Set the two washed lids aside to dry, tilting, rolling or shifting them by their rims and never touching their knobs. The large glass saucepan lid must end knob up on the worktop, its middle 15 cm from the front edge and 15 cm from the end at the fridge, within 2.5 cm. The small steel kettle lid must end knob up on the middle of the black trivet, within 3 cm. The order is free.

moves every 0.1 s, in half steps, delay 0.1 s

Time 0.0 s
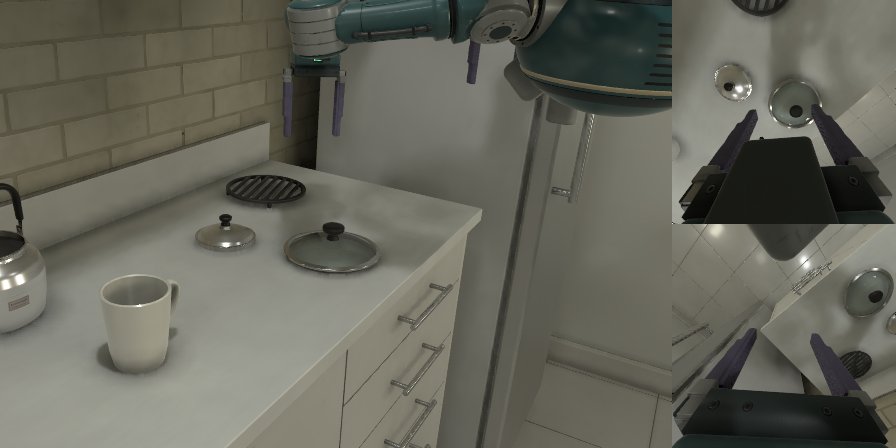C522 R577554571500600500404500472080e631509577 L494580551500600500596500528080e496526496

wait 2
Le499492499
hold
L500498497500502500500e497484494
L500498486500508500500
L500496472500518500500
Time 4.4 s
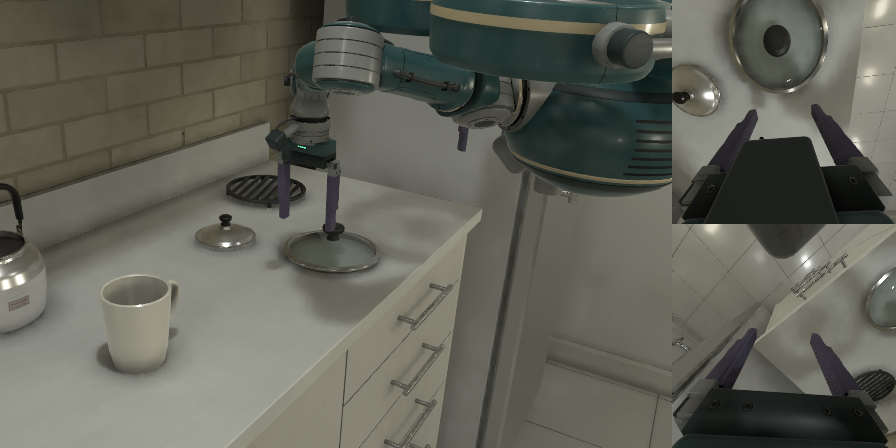C522 R577589571500600500404500472080e631543577 L494610514502600503587500450080e506533461

R500522500e499528499 L500522500e501534499
hold
R500502500
hold
L500502500
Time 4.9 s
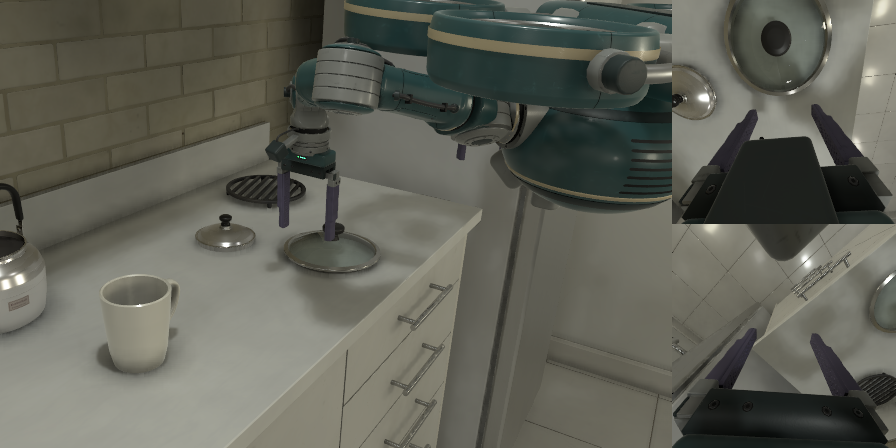C522 R577591571500600500404500472080e630546577 L494612514502600503587500450080e506537460

hold
L500504500
L500518500
L497540500
L497568500
L499584501500502500500
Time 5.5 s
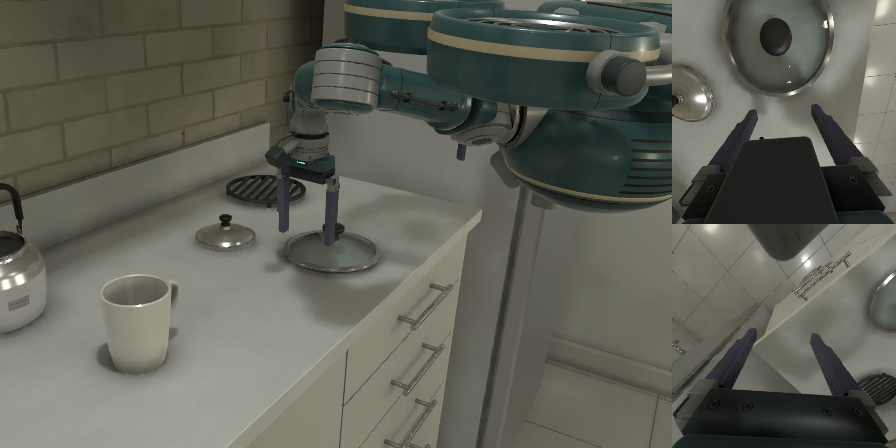C522 R577591571500600500404500472080e630546577 L494617514502600503587500450080e505538462

L506574509
L510552516
L515524527
L519510534
L532502553
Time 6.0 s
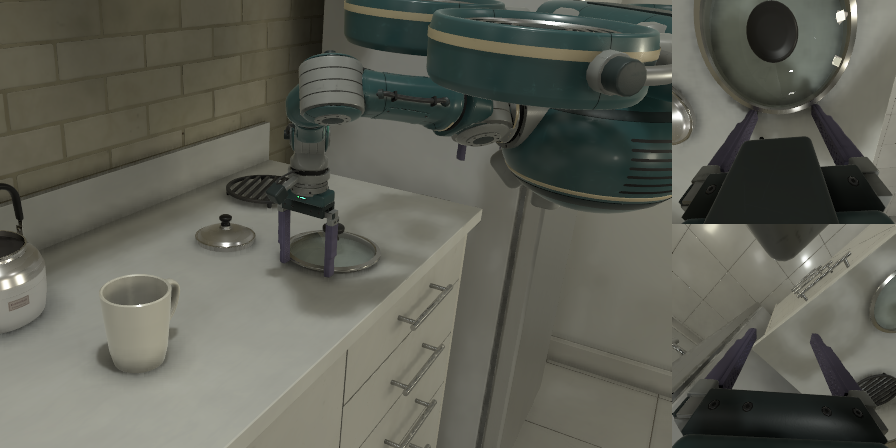C522 R577591571500600500404500472080e630546577 L496630517502600503586500449080e501543468

L543500570
L551500587
L554500593
L557500596
L558500597
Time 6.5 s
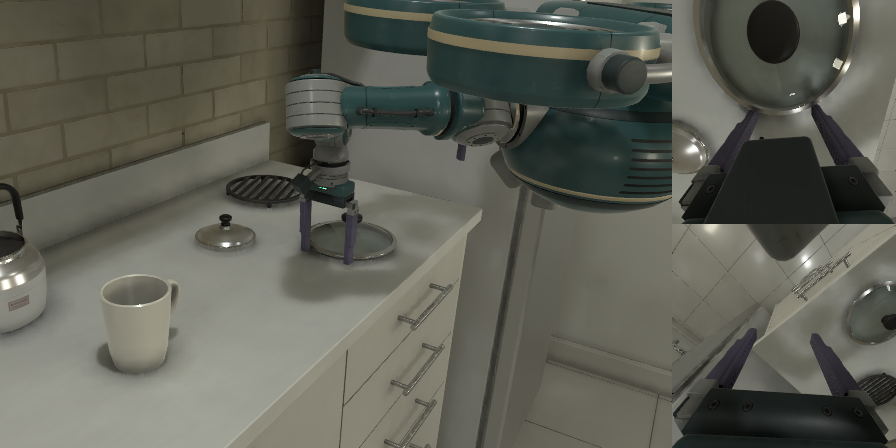C522 R577591571500600500404500472080e630546577 L506630535501600503586500449080e496555484

L557498596
L557500596
L557500596
L557500593e527530599
L555498591e533520594
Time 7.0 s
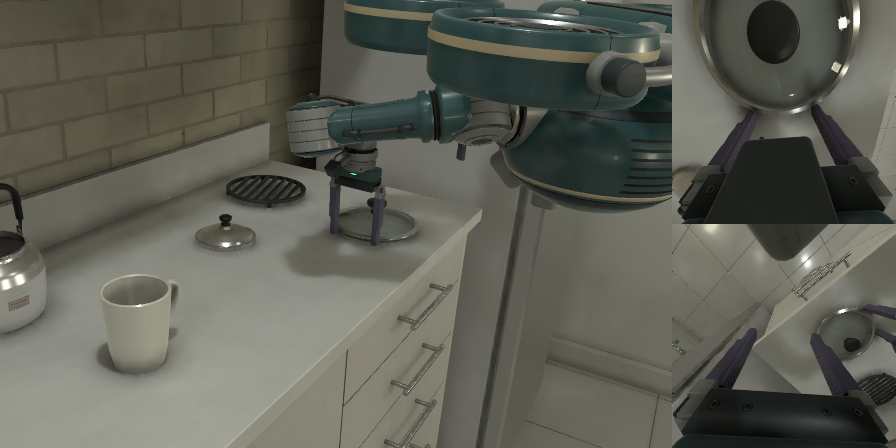C522 R577591571500600500404500472080e630546577 L519630558502600502586500449080e498566507

L550500586
L541500569
L529500547
L511498520
L499496499
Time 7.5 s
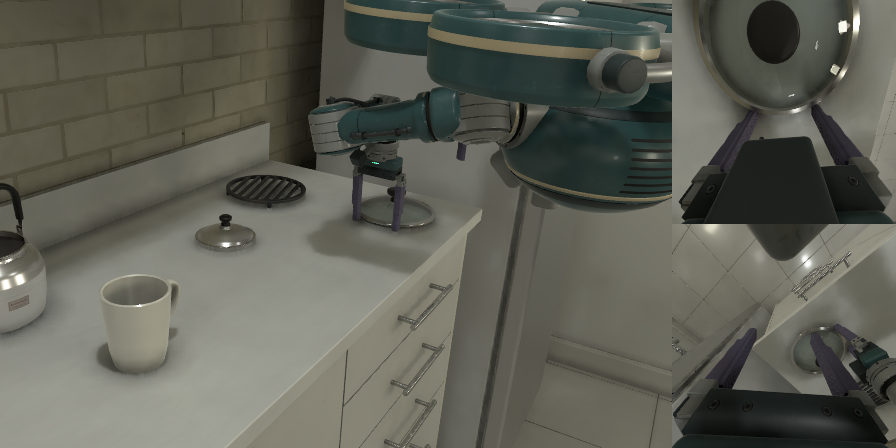C522 R577591571500600500404500472080e630546577 L529630574502600502586500449080e505568522

hold
L496500493
hold
hold
hold
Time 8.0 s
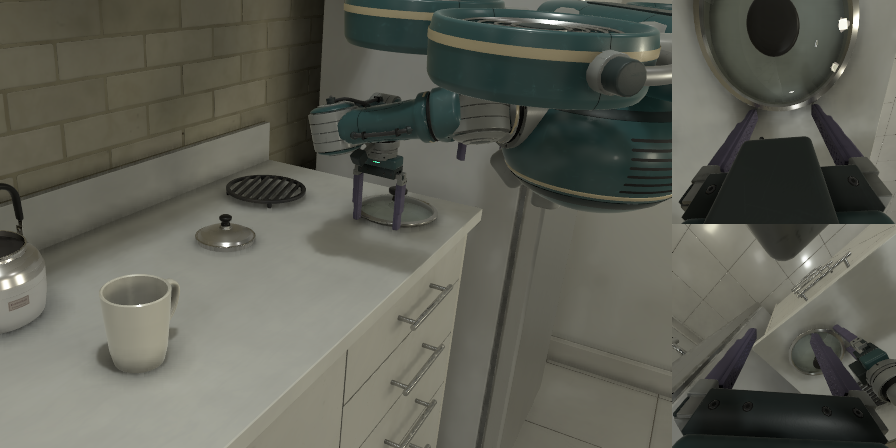C522 R577591571500600500404500472080e631546577 L528630573502600503586500449080e504568521

R494504497499506501500 L497490497
R486508494499514501497e494496497 L492480494500502500500
R476514490496524501500e486496494 L483466491497508503500
R470518487494532503495e482494493 L475456485496514504500
R468522484493538504500 L462450481496518507500
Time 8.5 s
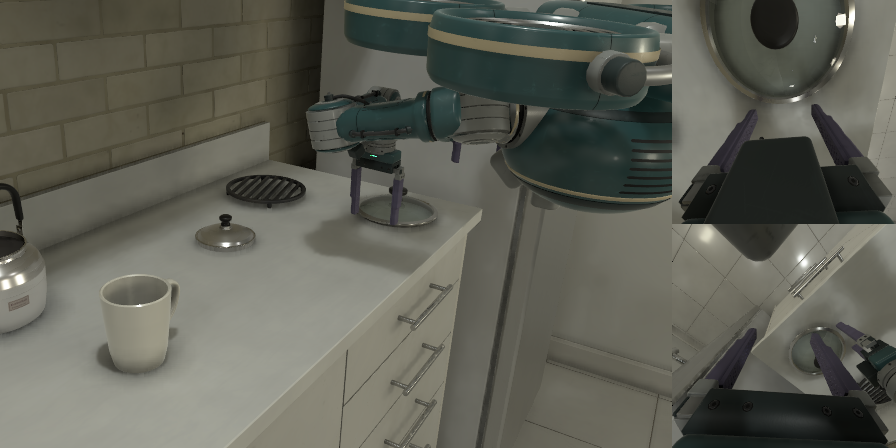C522 R574594569499600498401499485075e628546576 L526624572500600502584501445080e503566520

R465524484493540504500 L449450477494522508500
R463524482493540504500 L438456474494524508500
R463524482493540504495 L433464474494524508500
R463524482493542504500 L427476471494524508500
R463524482493542504500 L424482471493524510500
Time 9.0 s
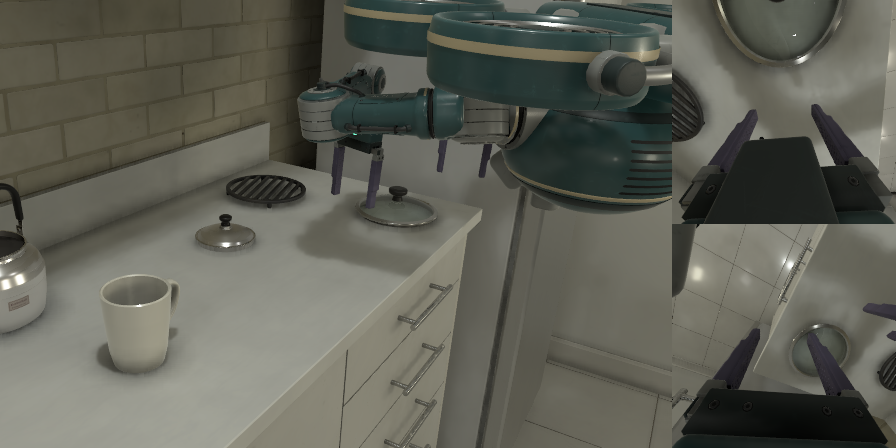C522 R565599565495600493402496519070e623548574 L512615565494600499572503431080e499560513

R465526484493540504500 L423488472493524510500
R465526484494540506496 L421492473496524510500
R466528485496540504500 L421494473496524510500
R465528484493540504500 L421494473496524510500
R466528485493540504500 L423494472493524510500
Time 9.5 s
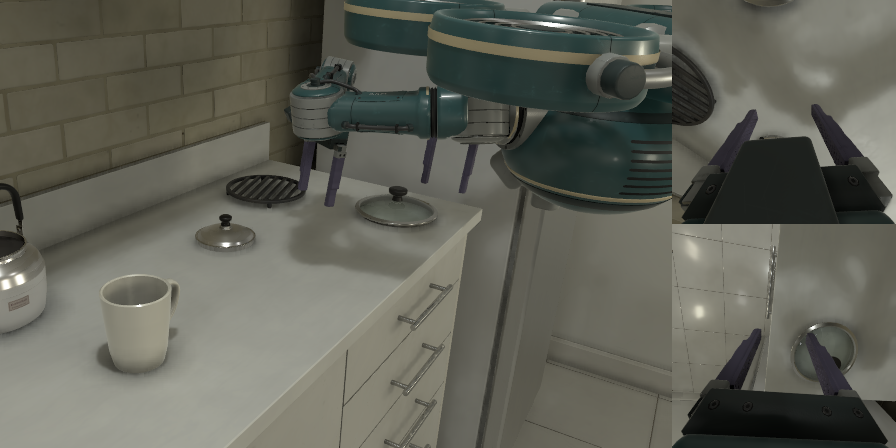C522 R558605562489599491412495548066e620551572 L495613559487599496558504419080e497558507

R469530485493540504496 L421496473494524511500
R469532485493540504500 L421496473496524510500
R469532485493540504497 L421498473496524510500
R472534488494540506500 L421498473494524508500
R475536488496540504500 L421500473493526510500
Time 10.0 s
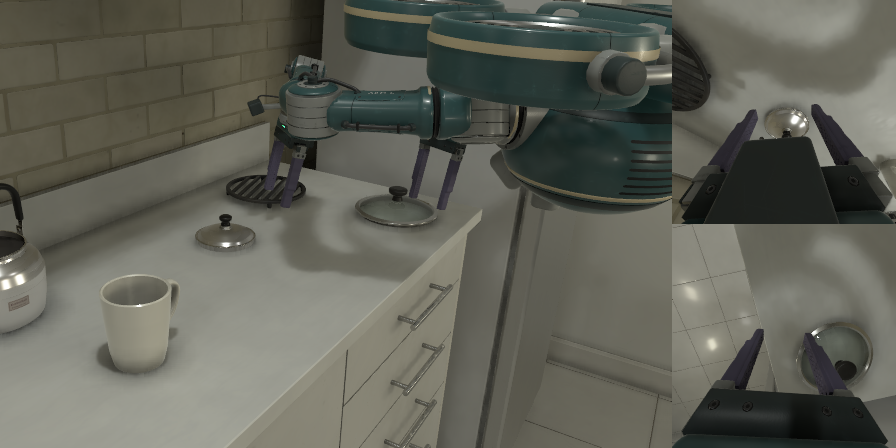C522 R550613558482598490435496576059e615557569 L474612552478597495539504408080e495556500

R478538488493540504500 L423502475494526508500
R479540490493540504496 L420504475496524510500
R485540493493540504500 L421506476496524510500
R490542496494538503500 L424508476494522511500e499492490
R496546499497526503500 L435508479496520510500
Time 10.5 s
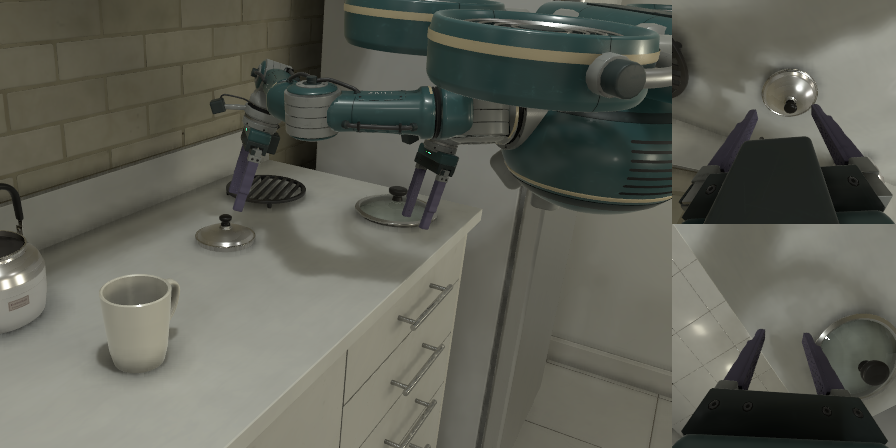C522 R545623556477597491464500593055e614563568 L456613546470595496519501402080e495556497

R499550499499512501500 L445508484497516508500
R499542499 L459508489497514506500
R496528499 L472506494499510504500
L486502497
hold
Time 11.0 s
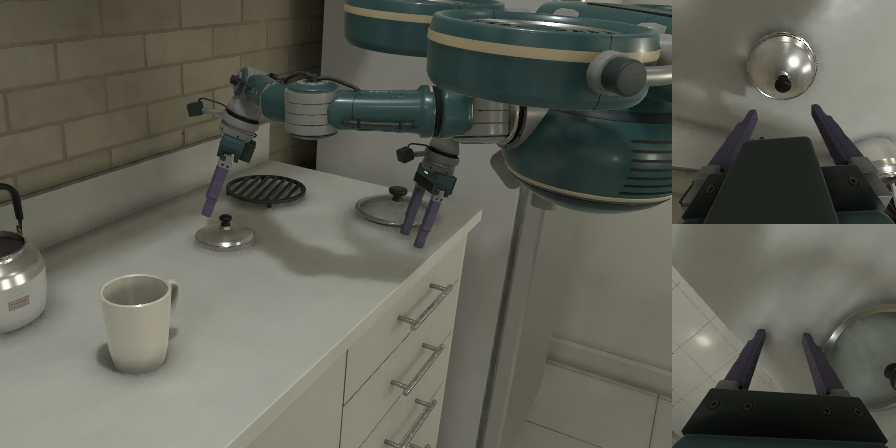C522 R545631556476597492469500595055e614567566 L447614543466594497509500400080e495555497

hold
R497506500
hold
R497504500 L494504500
R497502500 L487512498
R497500500 L477526497
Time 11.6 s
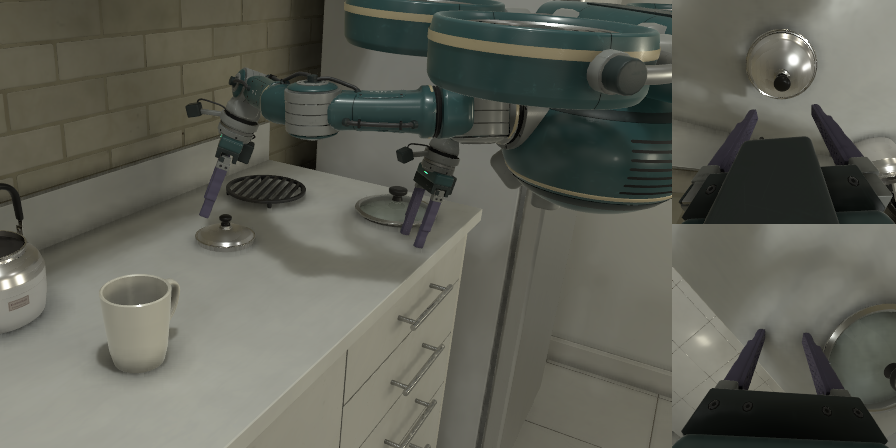C522 R545631556476597492469500595055e614567566 L446615543466594497509500400080e495556498

L470538495
L475550497
L484558498
L497552500
L506538500
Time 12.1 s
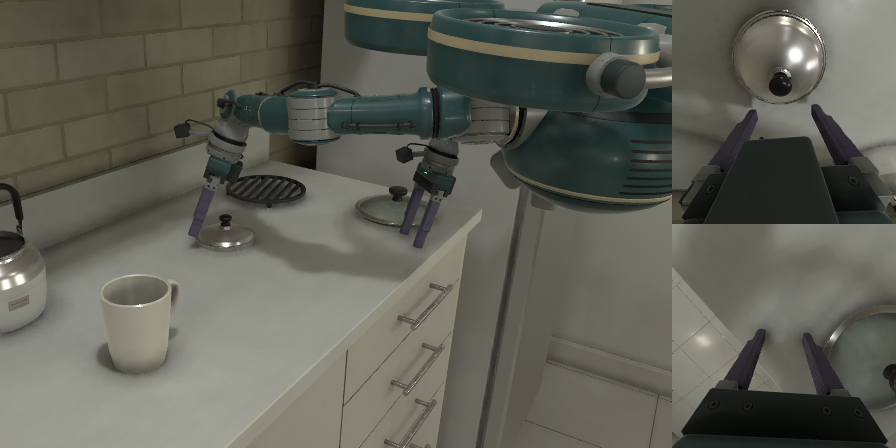C522 R545630556476597492469500595055e614567566 L441627542466594497509500400080e496560502

L520520503499500499500
L534508503500500494500
L557502504502498490500
L581502505503500486500
L600502506502496482500
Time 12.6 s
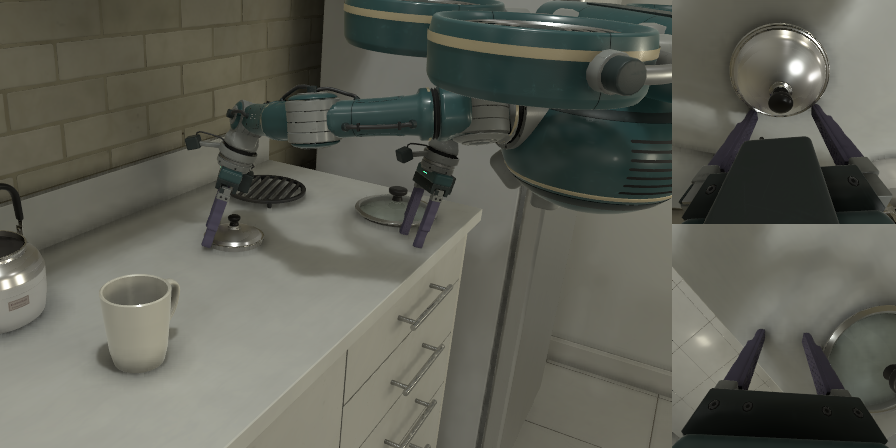C522 R545630556476597492468500595055e614567566 L451629544471596498510500400080e495560498

L613502505502488479500
L617502503503480477500
L622502502503476477500
L623502500503474477500
L623502500505474476500
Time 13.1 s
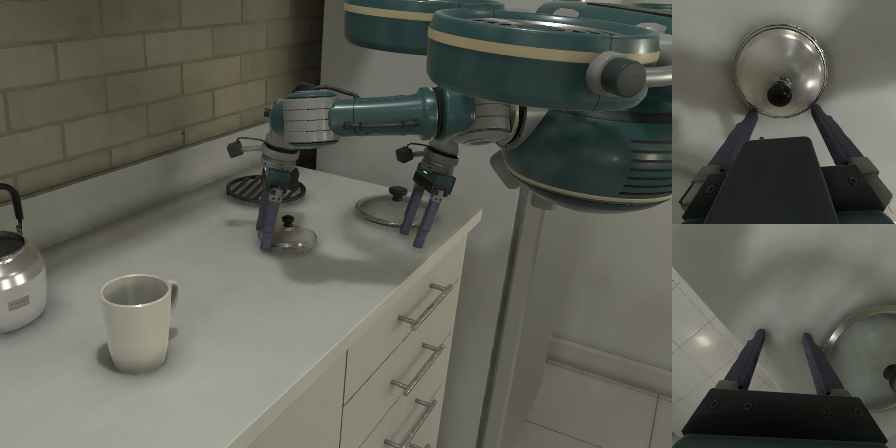C522 R545630556476597492468500595055e614567566 L479630544487599497524500403080e495558493

L622502499506474477493
L623502500507474476495
L622502499507474476490
L619500499509474478500
L605498499509478480494
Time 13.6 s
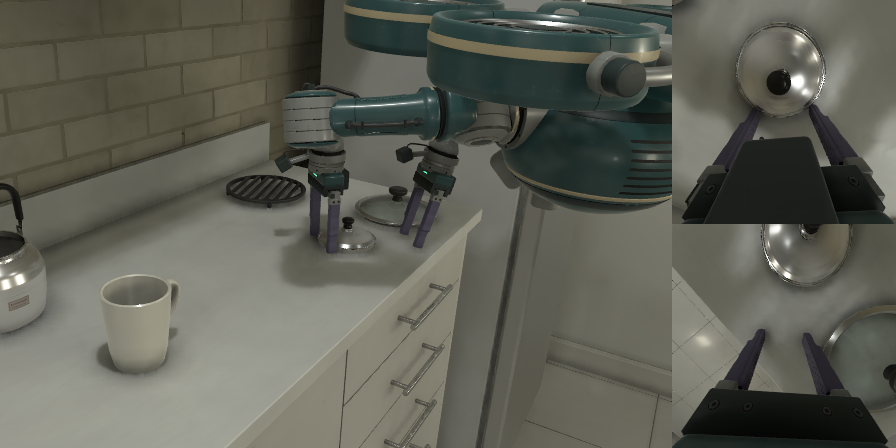C522 R545630556476597492468500595055e614567566 L507630544504600503544501410072e495558489

L583498500507482485496
L557500501503488489500
L533500502502494493500
L511498497499492493500
L492494491496484490500
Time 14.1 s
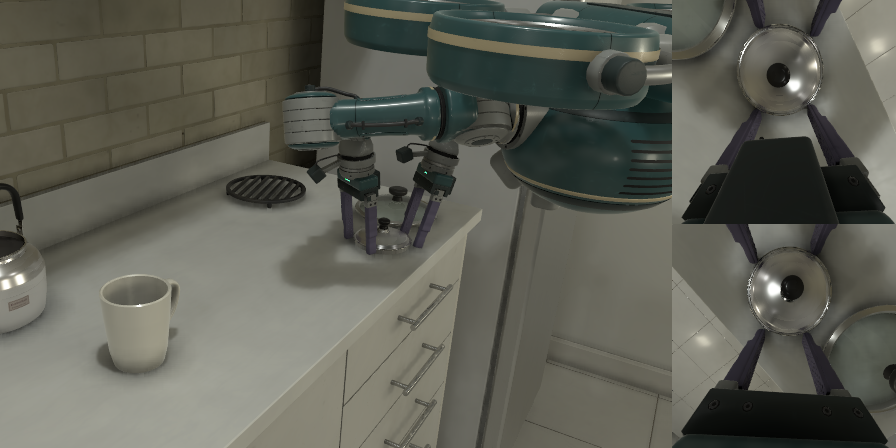C522 R545630556476597492468500595055e614567566 L520630544512599507553499415068e495558489

L480490488493474484491
L478488488490470481500
L478488488488466479482
L476488490488466479500
L473488495488464479473
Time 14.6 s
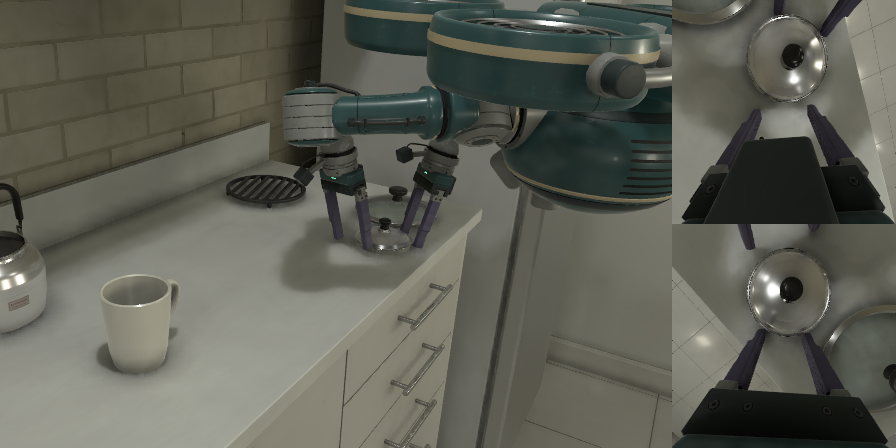C522 R545630556476597492469500595055e614567566 L515627542525597504570484431060e495556486

L475488502489466480500
L483492505486466480481
L490496504488466481500
L497500500486464480490
L500500500489464480500
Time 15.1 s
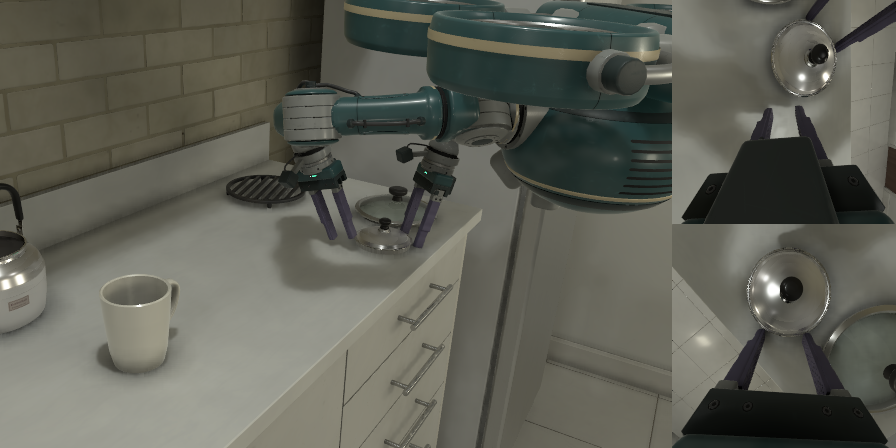C522 R545630556476597492469500595055e614567566 L511625542540591504583465456024e495556487

L500500503489466480495
L494498508489466480500
L496498510488466479500
L501498513488466479500
L511502511488466479500
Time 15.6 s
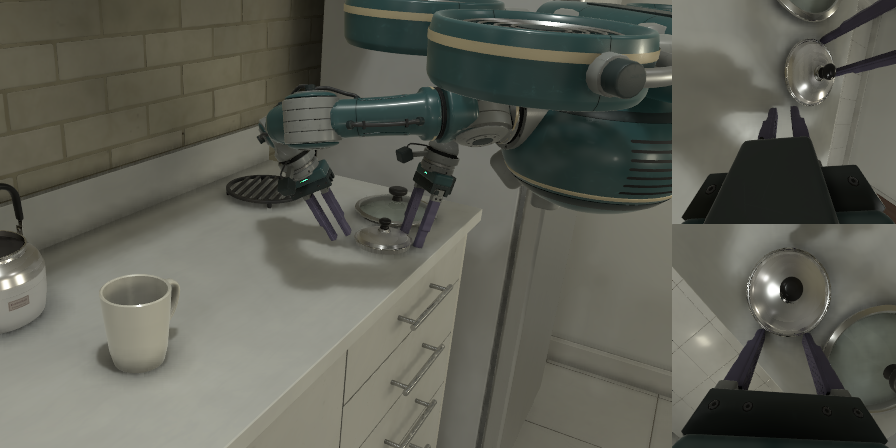C522 R545630556476597492468500595055e614567566 L511625544554584509584448484019e495558488

L517504512488466481500
L518506507488464481500
L518506507489464480500
L515506504489466480500
L515504504490470481500
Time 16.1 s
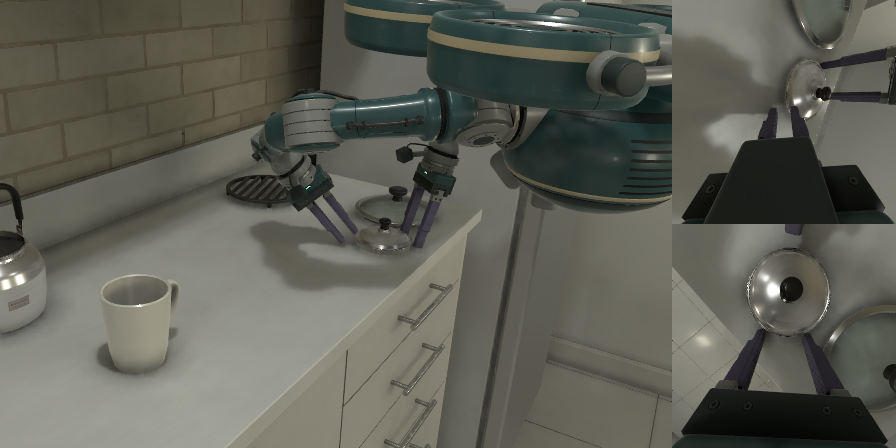C522 R545630556476597492468500595055e614567566 L515626546564575518574434513019e495559488

L511504503492478486500
hold
L501500501499496499500
L500500500
hold
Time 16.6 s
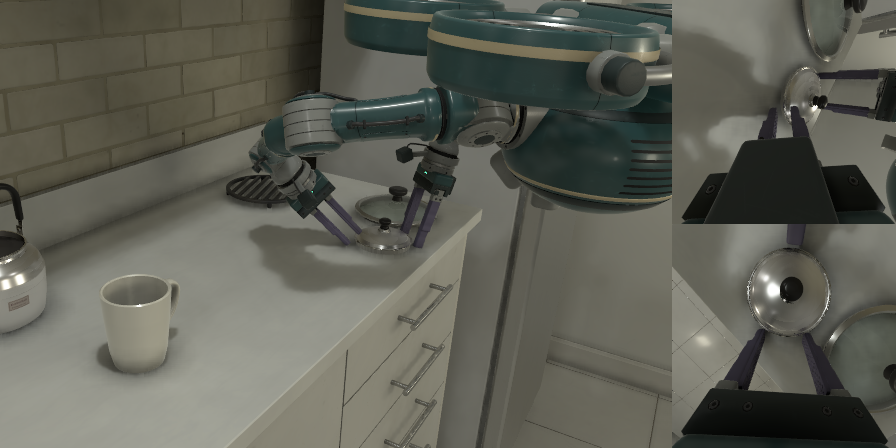C522 R545630556476597492468500595055e614567566 L516627546566572522568431523019e496559487

L503500500
L513502504
R497500500 L522504509
R494500500 L524506507
R493500498 L520502506
L511494503501500496500
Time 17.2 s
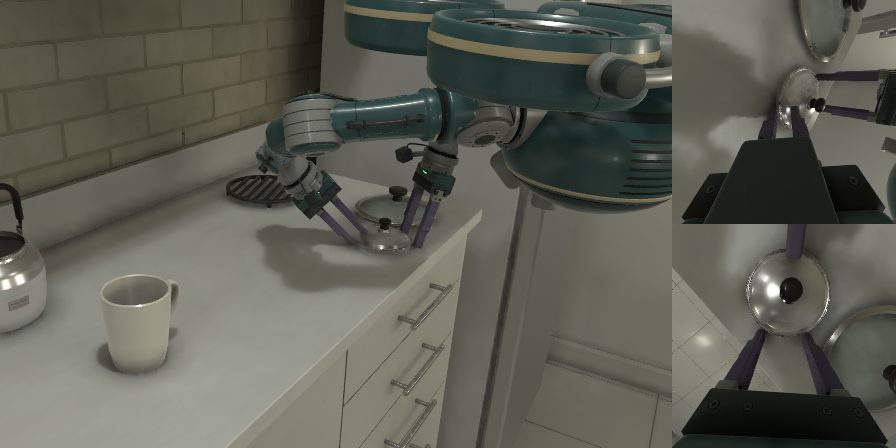C522 R544630556476597492469500595055e614567566 L519627547566572522568431523019e496559487

L510486504504502490500
R496500499 L508480503506502483500
L506474503507500479500
R494500497 L507468502508500470500
L507466502509500466500
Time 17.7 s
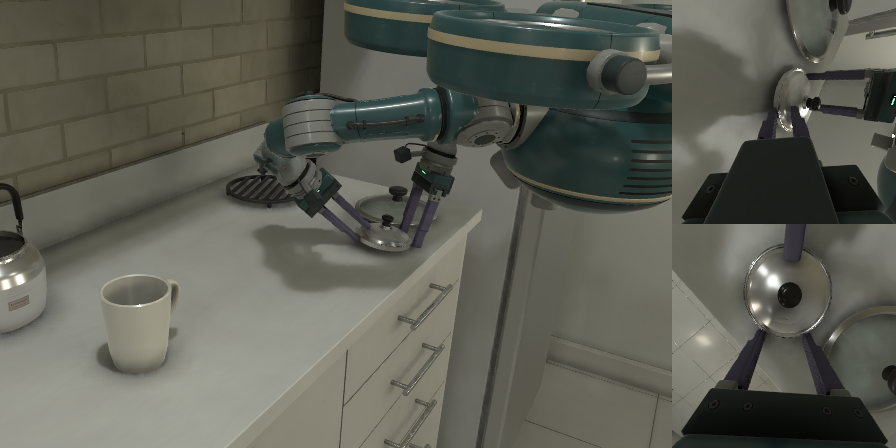C522 R544631556476597492469500595055e613567566 L520623548573564524561423520019e496560488

L508468503512500466500
L508472503512500472500
L508482503507502482500
hold
hold
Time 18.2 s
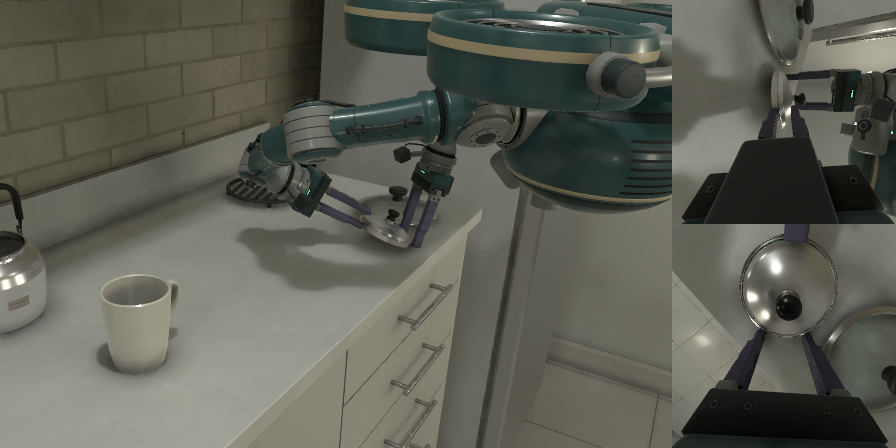C522 R544631556476597492469500595055e613567565 L521617548584546528544411514019e496563490

L504500501501500499481
hold
hold
hold
hold
hold
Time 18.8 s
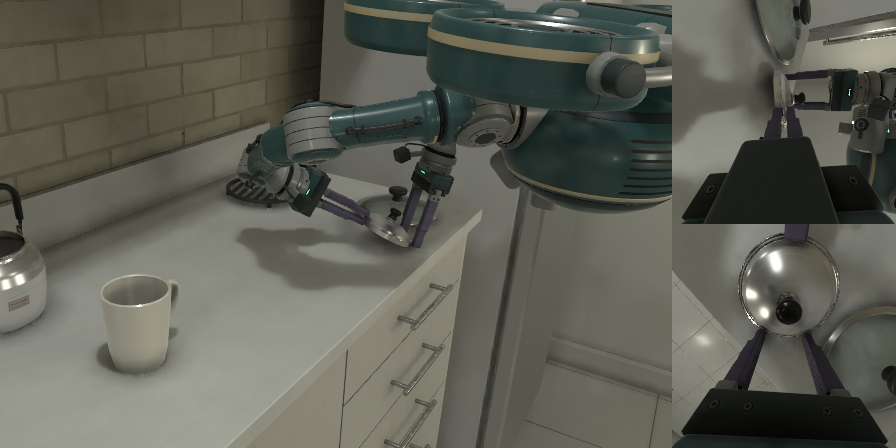C522 R544631556476597492469500595055e613567565 L521617548584546528544411514004e496563490

R497500497
R508496500 L504498501
R520492503 L504494501
R537474512 L500482500
R548456518 L493470498
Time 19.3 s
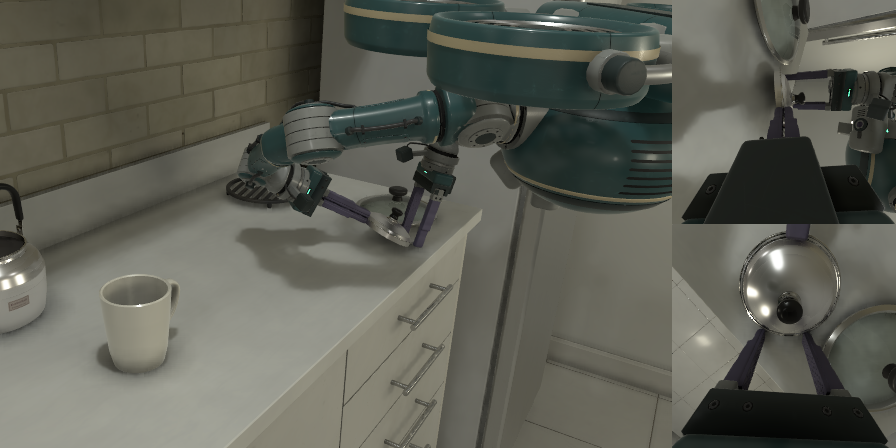C522 R546630556476597492469500595055e617566568 L522616548585546528543411514002e496562489

R553442518 L490464496
R549442516 L490468496
R532460510 L494480497499500499500
L497490500
R503496500
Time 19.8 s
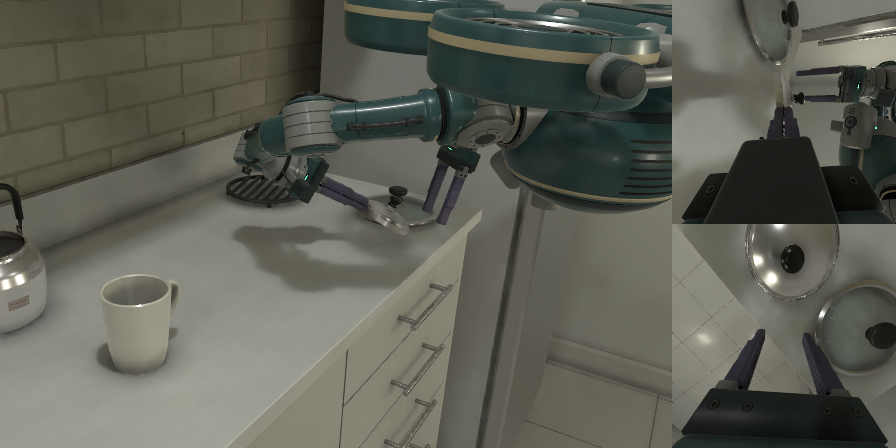C522 R556618560475597492469500595055e626561575 L520610548585546528543411514002e496560488

hold
hold
R513486504500500500508 L490494510500494500500
R524470507500500500519 L478486521501486499500
R537454512 L464478538501474499500
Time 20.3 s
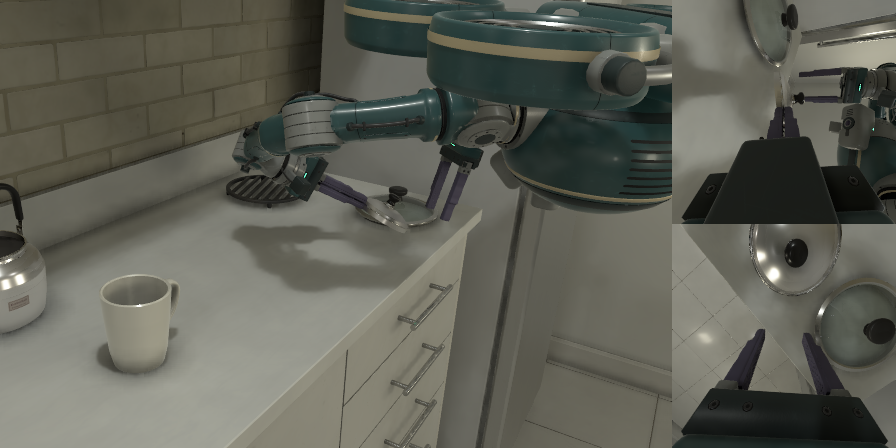C522 R558615560475597492469500595056e628559576 L518608549584545531542411516002e496559488

R539448512500500500524 L453478549501466499500
R538452510 L444482557501460499500
R530462508 L441490560503458497500
R517480503 L443496561501458496500
R507492502 L443498561501458496500
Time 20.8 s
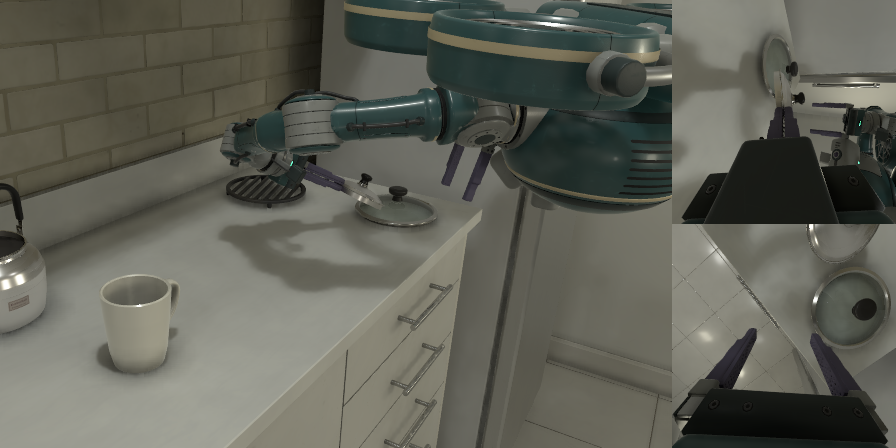C522 R566606562475597492469500595080e635554579 L506605562571543555534410527002e495560488

L441500560503458497500
L441500560504458499500
L441500560504460499500
L441500560503460497500
L441498560506458497500
